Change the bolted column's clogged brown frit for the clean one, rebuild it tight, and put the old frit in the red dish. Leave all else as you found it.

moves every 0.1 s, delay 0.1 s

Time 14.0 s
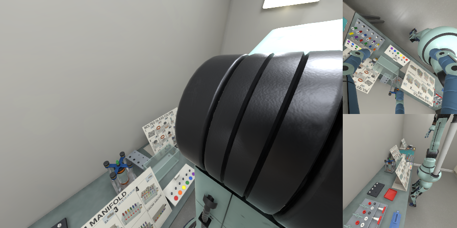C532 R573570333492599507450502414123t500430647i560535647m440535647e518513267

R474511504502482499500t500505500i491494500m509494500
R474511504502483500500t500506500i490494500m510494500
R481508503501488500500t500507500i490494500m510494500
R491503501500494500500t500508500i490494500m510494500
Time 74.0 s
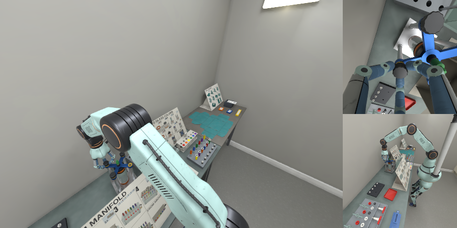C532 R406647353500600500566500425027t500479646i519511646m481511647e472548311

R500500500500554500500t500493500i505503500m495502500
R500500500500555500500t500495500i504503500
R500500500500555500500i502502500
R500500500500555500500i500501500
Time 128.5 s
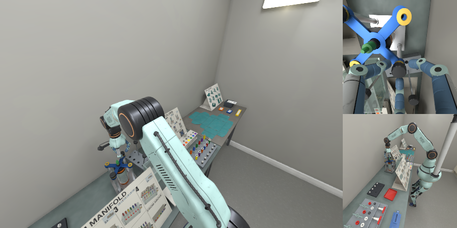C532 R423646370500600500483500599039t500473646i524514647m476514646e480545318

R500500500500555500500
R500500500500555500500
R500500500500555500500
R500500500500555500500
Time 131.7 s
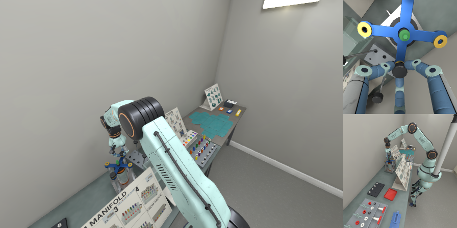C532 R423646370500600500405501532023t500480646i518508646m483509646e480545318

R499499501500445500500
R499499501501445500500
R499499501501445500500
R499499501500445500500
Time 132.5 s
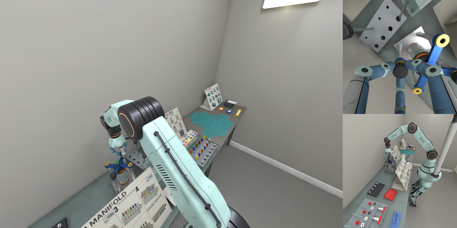C532 R423646370501600500476500403023t500481646i518509647m483511646e480545318

R500500500500445501500
R500499500500450500500
R500498500500468500500
R500497500500488500500
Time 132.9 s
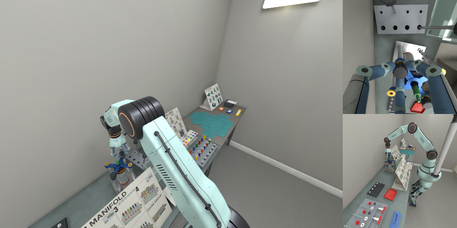C532 R423646370500600500550500413023t500481646i518510646m483511646e480545318

R500497500
hold
hold
R500493500t500513493i479490488m517490490
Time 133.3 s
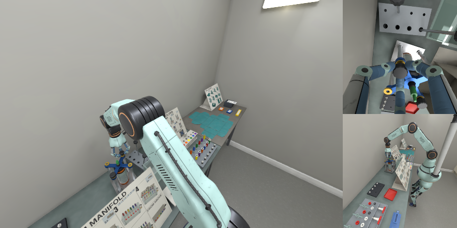C532 R423645370500600500554500416023t500481646i518509646m483511646e480545318

R500484500t500517492i475488485m521488487
R500476500m522487487
R500469500t500517492i475488485
R499460501
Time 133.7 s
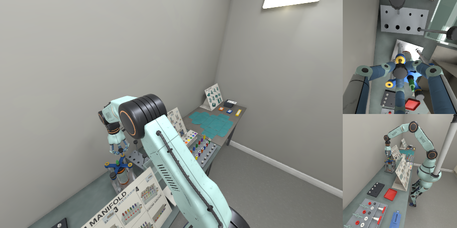C532 R423638370500600500554500416023t500482646i517510646m482510646e482542316

R499454501
R500451500
R500451500
R499450500
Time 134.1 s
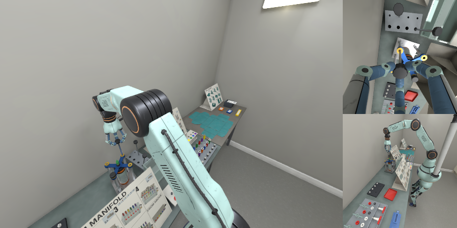C532 R423617370500600500553500416023t500482646i517510646m482510646e485538313

R500450501
R501450502
R504455505500502500500
R514478514500506500500m523488486
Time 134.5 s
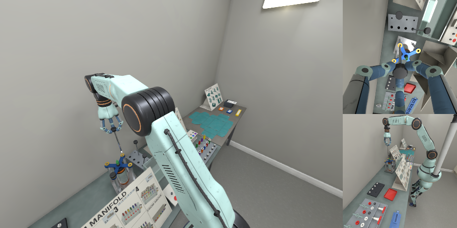C532 R424593371500600500553500415023t500482646i517510646m482510646e487536312

R524504523500510500500
R526524526500513500500
R524535523500513500500
R522539521500513499500
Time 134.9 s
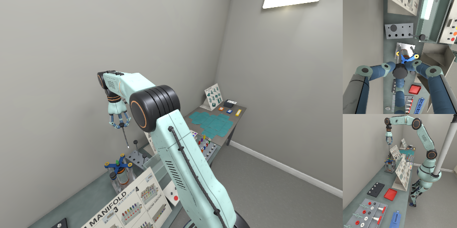C532 R432599380500600500539500408023t500482646i517510646m482510646e490536315

R521540521500513499500
R521540520500513500500
R521540519500513500500
R516538515501513500500
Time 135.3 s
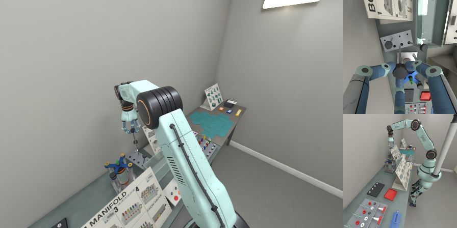C532 R442617389500600499520499402023t500482646i517510646m482510646e493538320

R511536510501513500500
R506529505501513500500
R502520502500511500500i476487484m523489486
R500511500500507500500
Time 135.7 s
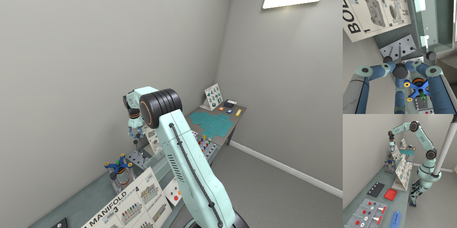C532 R446631393500600500501500400023t500482646i517510646m482510646e493541325

hold
hold
hold
R500505500
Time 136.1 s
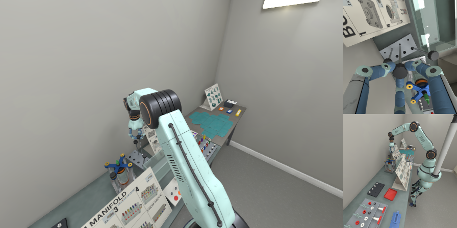C532 R446633393500600500497500400023t500482646i517510646m482510646e493542325

R501511501
R501513501
R500512501
R500510500
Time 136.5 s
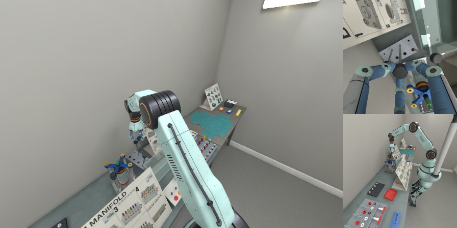C532 R446637393500600500497500400023t500482646i517510646m482510646e492543326

R500509500
R500507500
R500506500
R500504500
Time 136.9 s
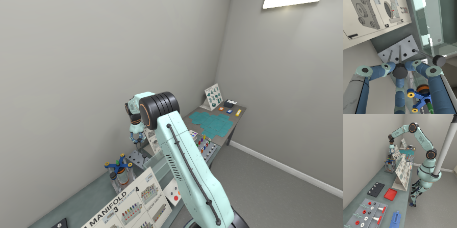C532 R446641393500600500497500400023t500482646i517510646m482510646e491545327

hold
hold
hold
R500506500
R500513500
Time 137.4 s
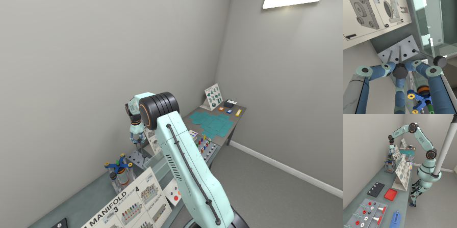C532 R446642393500600500497500400023t500482646i517510646m482510646e491545328

R500516500
R500515500
R500511500
R500508500t500513494i481490490m518492491
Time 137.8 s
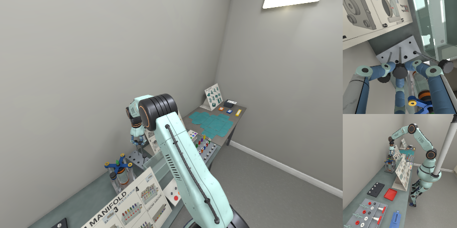C532 R446648394500600500497500400023t500482646i517510646m482510646e490547329

Rt500504498i493497497m507497497
Rt500499500i501500500m499500500
Rt500497500i503501500m497501500
Rt500495500i504502500m496502500
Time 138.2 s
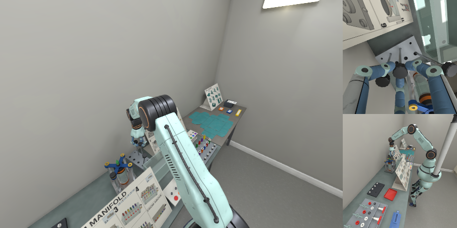C532 R446650394500600500497500400025t500480646i518510646m481511646e490548330

Rt500493500i505503500m495503500
hold
Rm498501500
hold
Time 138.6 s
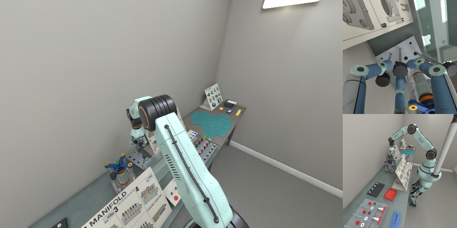C532 R446650394500600500497500400037t500474646i523513647m477513646e490548330

hold
hold
hold
hold
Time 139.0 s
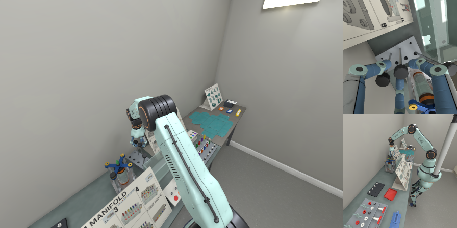C532 R446650394500600500497500400039t500472646i524513647m476514646e490548330

R500494500
R500487500
R500480499
R498477495500503500500
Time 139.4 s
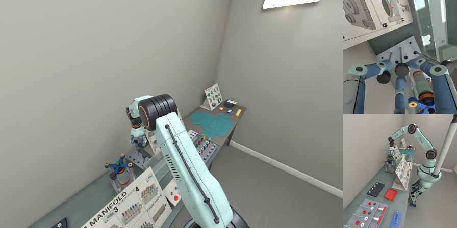C532 R446647394500600500497500400039t500472646i524513647m476514646e490547329

R493475484500515500500
R488477472500529500500
R485482463500538500500
R483488458499542500500
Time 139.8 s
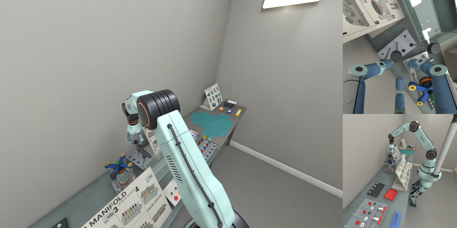C532 R443637387500600501474500403039t500472646i524513647m476514646e491540322

R482493456499543500500
R481497456499543500500
R481499456499543500500
R481499455499543500500
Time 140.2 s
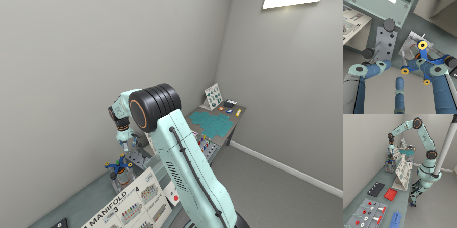C532 R435634368500600501421500438039t500472646i524513647m476514646e491534312

R482500455499543500500
R482500457500543500500
R483500460500544500500
R486500465499543500500
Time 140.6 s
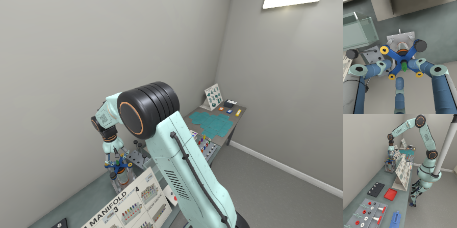C532 R427633348500600501400500499039t500472646i524513647m476514646e489530303

R490504475499543500500
R493506485499541501500
R497505493499525501500
R499502498500509500500
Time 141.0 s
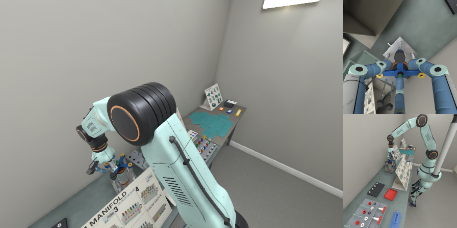C532 R422635337500600500419500559039t500472646i524513647m476514646e487529299

R500500500
hold
R501501500500501500500
R501506500500507500500
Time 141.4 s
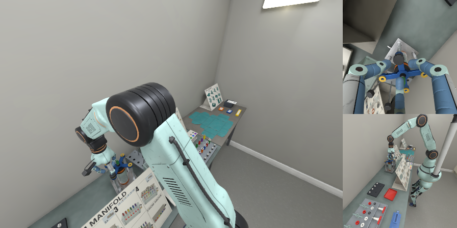C532 R422635336500600500424500565039t500472646i524513647m476514646e487529298

R500511500500514500500
R500514500500517500500
R501514500500518500500
R501513500500518500500
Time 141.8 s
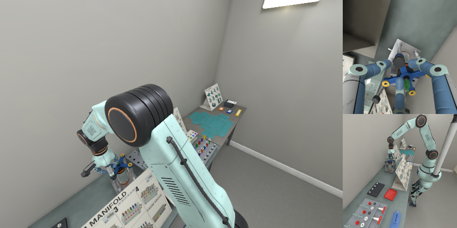C532 R422639336500600500437500577039t500472646i524513647m476514646e486530299

R501513500500518500500
R500514500500518500500
R500513500500517501500
R500507499500510501500
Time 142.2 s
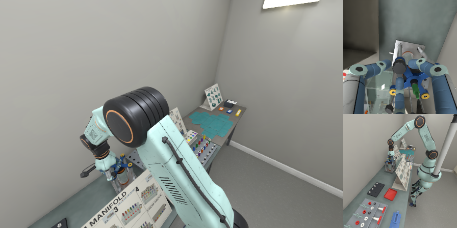C532 R423645336501600500460500592039t500472646i524513647m476514646e484532301

R500502500500503500500
hold
Rt500504501i495498500m504498500
hold
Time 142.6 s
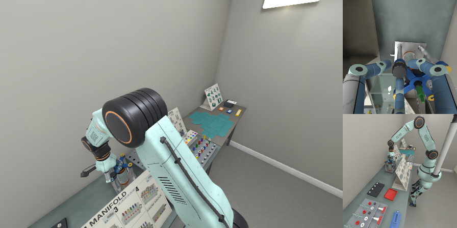C532 R423647336500600500469500595039t500472646i524513647m476514646e483533301

Rt500504500i496498500m504498500
Rt500506500i496497500m504498500
Rt500506500i496497500m504498500
Rt500503500i496497500m504498500
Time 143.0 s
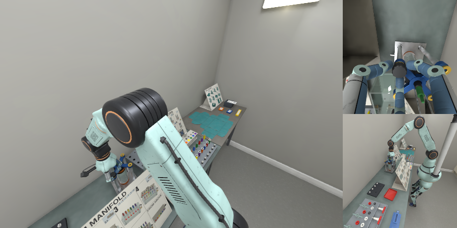C532 R423647336500600500469500595029t500477647i519511647m480511646e483533301

Rt500505498i495497498m505497498
Rt500513494i484491491m516491492
Rt500522488i474485482m525485483
Rt500524487i472484480m528483481
Rm527484481
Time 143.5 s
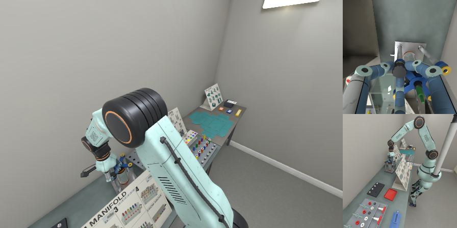C532 R423647336500600500469500595024t500480647i517510646m483510646e483533301

hold
hold
R500499500500478500500m526484482
R500499500500456500500
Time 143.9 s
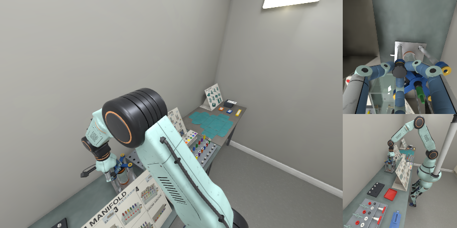C532 R423647336500600500464500593023t500480646i516510646m483510646e483533301

R500499500500449500500
R500499500500447500500
R500499500500446500500
R500499501500447500500
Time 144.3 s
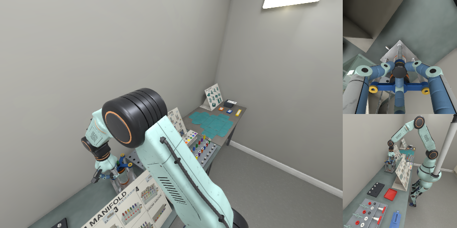C532 R423647336500600500409500541023t500480646i516510646m482509646e483533301

R500499501500448500500i475483482m528486482
R500499501500447500500
R499499501500446500500
R499499501500447500500
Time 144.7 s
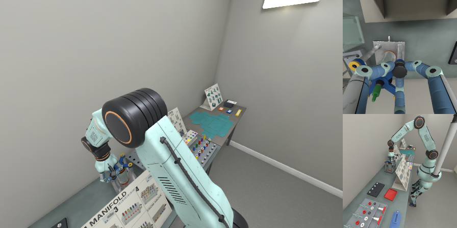C532 R423647336500600500407501463023t500480646i516510646m483510646e483533301

R499499501500447501500
R499499501500448501500
R499499500500447500500
R499499500500447500500
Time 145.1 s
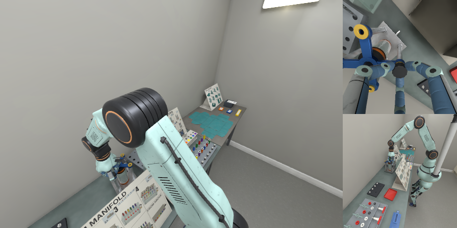C532 R423647336500600500471500404023t500480646i516510646m483510646e483533301

R499499500500447500500
R499499500500447500500
R499499500500447500500
R499499500500451500500t500517491i480487487m521488487
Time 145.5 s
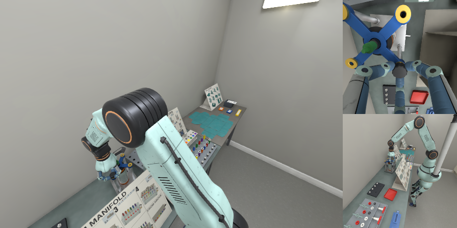C532 R423647336500600500540500408023t500480646i516510646m483510646e483533301

R499499500500467500500t500506498i493495497m508496497
R499499500500488500500t500499500i501500500m499500500
R499499500500518500500t500497500i503501500m497501500
R499500500500543500500t500495500i504502500m496502500
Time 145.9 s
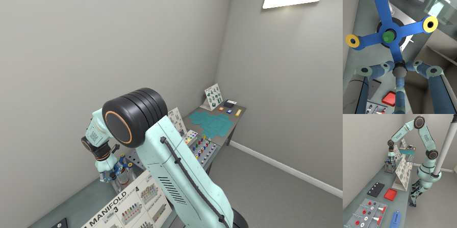C532 R423647336500600500569500428027t500479647i518511647m482511646e483533301

R500500500500554500500t500493500i505503500m495502500
R500500500500555500500t500495500i505503500
R500500500500555500500i503502500
R500500499500555500500
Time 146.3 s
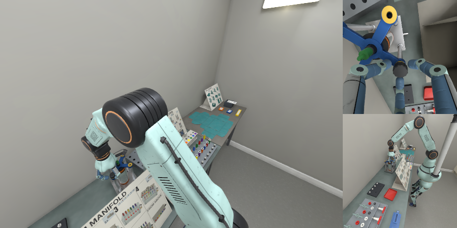C532 R422647336500600500497500400038t500472646i524514647m477513646e483533301

R500500500500555500500
R500500500500555500500
R500500500500555500500
R500500500500555500500
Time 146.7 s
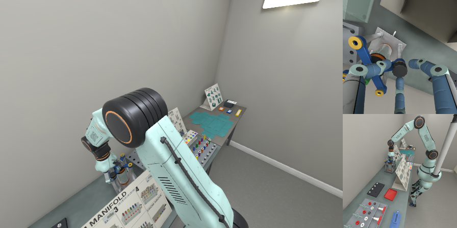C532 R423647336500600500424500435039t500472646i524514647m476514647e483533301

R500500500500556500500
R500500500500555500500
R500500500500555500500
R500500500500555500500
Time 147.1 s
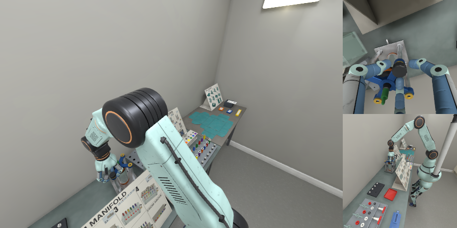C532 R422647336500600500401500514039t500472646i524514647m476514647e483533301

R500500500500555500500
R500500500500555500500
R500500500500555500500
R500500500500555500500
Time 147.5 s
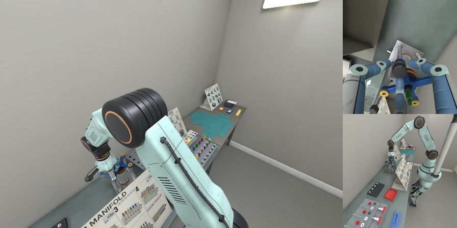C532 R423647336500600500443500582039t500472646i524514647m476514647e483533301

R500500500500556501500
R500500500500555501500
R500500500500555500500
R500500500500555500500
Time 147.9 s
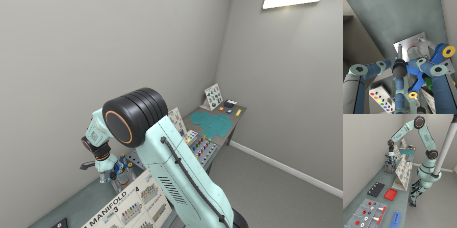C532 R422647336500600500533500594039t500472646i524514647m476514647e483533301

R500500500500556500500
R500500500500556500500
R500500500500555500500
R500500500500555500500t500505500i496497500m504498500
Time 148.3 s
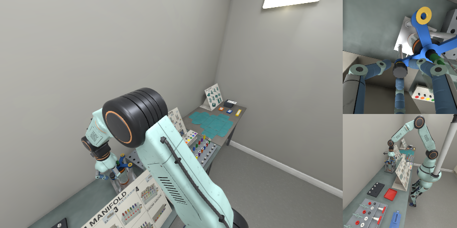C532 R422647336500600500588500547039t500472646i524514647m476514647e483533301

R500500500500555500500
R500500500500551500500i496497500m504498500
R500500500500532500500t500505500i495498500m504498500
R500500500500511500500i495498500m504498500
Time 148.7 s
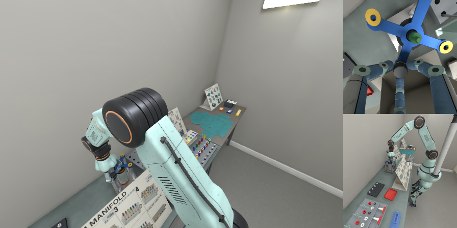C532 R422647336500600500596500473030t500477646i520511647m480512647e483533301

Rt500504500i495498500m504497500
Rt500503499i495497498m505497498
R500500500500496500500t500512494i484491491m516491491
R500500500500477500500t500519490i475486484m524486484
